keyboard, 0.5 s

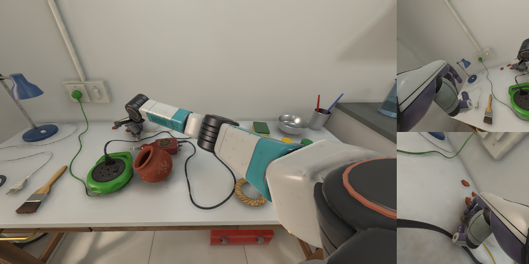R -296 444 589, 0 100 0, -65 0 76, 11, tips 17 26 104, 17 69 105, 7 36 87, -9 32 78, -18 32 70. L -366 118 197, -21 91 37, 53 42 -74, 9, tips 17 -28 104, 18 -68 105, 6 -36 87, -8 -31 78, -18 -32 70. Camera 1202, 0 57 82, 100 0 0

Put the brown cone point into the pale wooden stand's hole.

R> f2 x8 thumb 0 5 0 index 1 -7 -1
